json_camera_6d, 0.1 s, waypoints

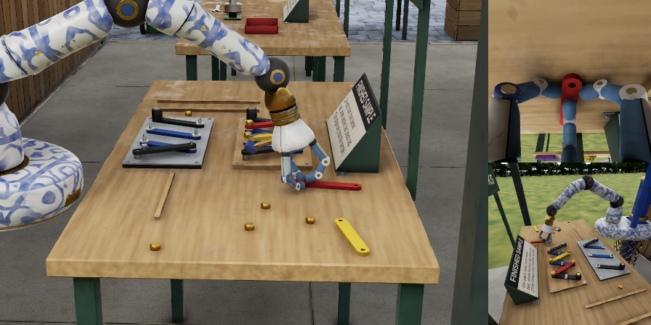R 134 48 1742, 30 90 30, 55 -42 72, 17, tips 0 -19 131, 16 13 132, -8 5 127. Base. Camera 1491, 0 -94 -34
{"arm": {"position": [0.134, 0.048, 1.742], "rotation": [-0.781, 0.053, 0.623, 0.547, -0.424, 0.722], "gripper": 0.017, "thumb": [0.000, -0.019, 0.131], "index": [0.016, 0.013, 0.132], "middle": [-0.008, 0.005, 0.127]}, "base": [0.000, 0.000, 0.000]}

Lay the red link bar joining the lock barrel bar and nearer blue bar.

{"arm": {"position": [0.119, 0.048, 1.742], "rotation": [-0.785, 0.056, 0.616, 0.542, -0.419, 0.729], "gripper": 0.002, "thumb": [0.000, -0.014, 0.128], "index": [0.009, 0.002, 0.126], "middle": [-0.008, 0.005, 0.127]}, "base": [0.000, 0.000, 0.000]}
